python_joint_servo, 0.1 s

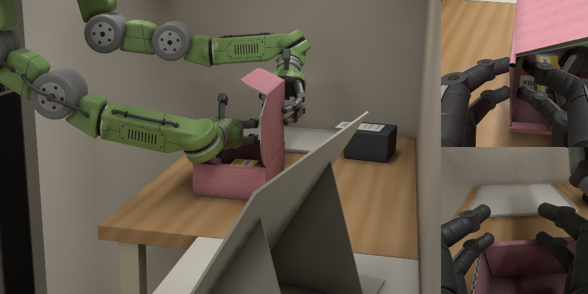R joints -8 -14 60 33 113 -91 17, 496 108 99, 8 99 -11, 100 -8 1, 50, tips 18 -33 146, 18 33 146, -18 33 147, -18 -33 147. L joints 10 15 57 23 100 -121 42, 606 75 146, 5 -85 -53, -100 -6 0, 8, tips 18 15 145, 18 -9 144, -18 -10 144, -18 10 144. Torso joints 708. Base. Camera 868 -1421 464, -25 93 -25, 97 26 0
right.servo_j([-0.143, -0.237, 1.048, 0.573, 1.968, -1.592, 0.299])
right.gripper.move(0.050)
right.move_thumb(0.018, -0.033, 0.146)
right.move_index(0.018, 0.033, 0.146)
right.move_middle(-0.018, 0.033, 0.147)
right.move_ring(-0.018, -0.033, 0.147)
left.servo_j([0.173, 0.256, 0.988, 0.406, 1.740, -2.112, 0.732])
left.gripper.move(0.008)
left.move_thumb(0.018, 0.015, 0.145)
left.move_index(0.018, -0.009, 0.144)
left.move_middle(-0.018, -0.010, 0.144)
left.move_ring(-0.018, 0.010, 0.144)
torso.move(0.708)
base.move(0.000, 0.000, 0.000)

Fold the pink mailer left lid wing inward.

right.servo_j([-0.144, -0.231, 1.037, 0.565, 1.962, -1.592, 0.293])
right.move_thumb(0.018, -0.033, 0.147)
right.move_index(0.018, 0.034, 0.147)
right.move_middle(-0.018, 0.035, 0.147)
right.move_ring(-0.018, -0.032, 0.147)
left.servo_j([0.183, 0.272, 0.976, 0.396, 1.742, -2.119, 0.726])
left.gripper.move(0.011)
left.move_thumb(0.018, 0.016, 0.145)
left.move_index(0.018, -0.010, 0.144)
left.move_middle(-0.018, -0.012, 0.144)
left.move_ring(-0.018, 0.012, 0.144)
